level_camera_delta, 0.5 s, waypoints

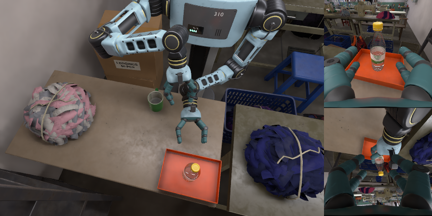R 57 611 345, 11 90 -43, 99 -7 11, 52, tips 19 -34 131, 19 35 131, -19 34 131, -19 -33 131. L 105 737 220, 0 20 -98, -100 1 0, 82, tips 19 49 131, 19 -49 131, -19 -49 131, -19 49 131. Camera 914, -2 90 44, 100 2 0

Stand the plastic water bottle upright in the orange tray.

done
